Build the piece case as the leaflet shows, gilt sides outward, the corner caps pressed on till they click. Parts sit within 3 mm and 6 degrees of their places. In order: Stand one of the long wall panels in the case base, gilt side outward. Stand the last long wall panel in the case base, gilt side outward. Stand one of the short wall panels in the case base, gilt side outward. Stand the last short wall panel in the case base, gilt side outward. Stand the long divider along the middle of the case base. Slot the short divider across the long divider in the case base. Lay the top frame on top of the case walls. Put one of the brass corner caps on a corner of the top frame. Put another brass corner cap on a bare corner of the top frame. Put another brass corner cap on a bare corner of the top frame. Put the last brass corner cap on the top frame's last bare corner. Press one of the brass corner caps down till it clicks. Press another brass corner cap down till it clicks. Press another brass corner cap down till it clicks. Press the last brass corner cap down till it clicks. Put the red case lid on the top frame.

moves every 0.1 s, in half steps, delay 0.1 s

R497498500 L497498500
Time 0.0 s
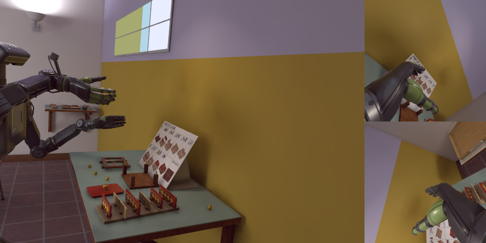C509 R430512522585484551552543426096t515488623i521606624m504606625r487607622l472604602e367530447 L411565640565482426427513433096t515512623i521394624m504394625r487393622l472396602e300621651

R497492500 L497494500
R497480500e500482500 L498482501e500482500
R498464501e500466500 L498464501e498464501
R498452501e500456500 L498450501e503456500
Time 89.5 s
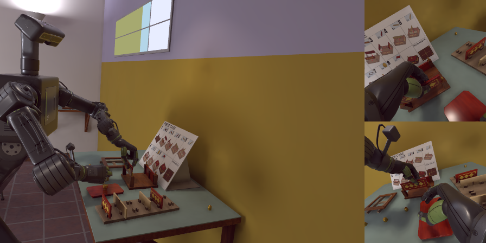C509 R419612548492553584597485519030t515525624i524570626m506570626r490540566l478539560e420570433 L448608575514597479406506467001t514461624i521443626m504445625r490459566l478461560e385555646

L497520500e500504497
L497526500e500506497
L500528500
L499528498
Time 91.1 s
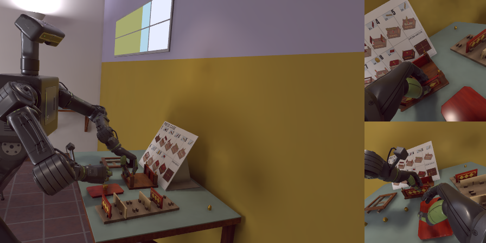C509 R419612548492553584597485519030t515525624i524570626m506570626r490540566l478539560e420570433 L448619575514597479406506467004t514462625i521443626m504444626r490459566l478461560e385560645

L498484501i501493500m501492500
L498470501i502496500m502495500
L500458497i502499500
L508452485497498500500e520480496
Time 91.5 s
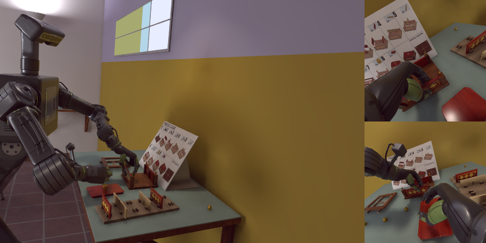C509 R419612548492553584597485519030t515525624i524570626m506570626r490540566l478539560e420570433 L448616575514597479406506467022t514472625i522434626m505435625r490459566l478461560e385559645

L518452475497496500500t501500500
L531458456497494500500m501500500
L544468440496494501500
L552480428494494499500e567506434
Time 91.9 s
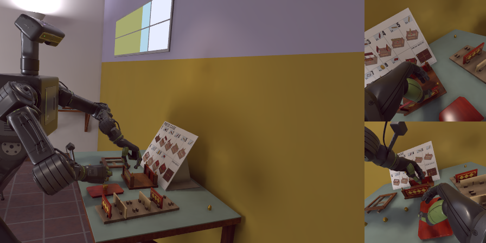C509 R419612548492553584597485519030t515525624i524570626m506570626r490540566l478539560e420570433 L452606569514596478407506464023t515472625i523434626m506435625r490459566l478461560e392556641

L555486423494492499500e566506426
L556490420494492499500e561510420
L557492419494492499500e554510418
L558494420493492498500e549504415
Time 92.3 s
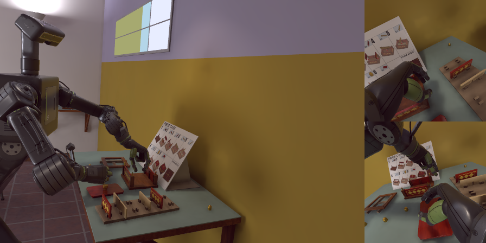C509 R419612548492553584597485519030t515525624i524570626m506570626r490540566l478539560e420570433 L464603552515595474409503459023t515472625i523434626m506435625r490459566l478461560e406558626

L558494420493492498500
L557498421493492498500
L555502423493492498500
L549508431494492499500
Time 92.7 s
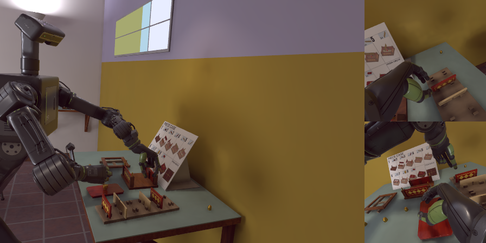C509 R419612547492553584597485518030t515525624i524570626m506570626r490540566l478539560e420570433 L478602534517594471412501453023t515472625i523434626m506435625r490459566l478461560e415559607

L542514441496492498500e515498425
L529520457496494498500e512490446
L518520475e507488468
L508518491499498498500e503494482
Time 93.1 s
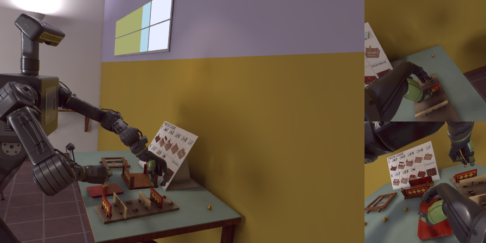C509 R419612547492553584597485518030t515525624i524570626m506570626r490540566l478539560e420570433 L487606520518593469414500448023t515472625i523434626m506435625r490459566l478461560e419558590

L502512499
L498506501499500498500
hold
hold
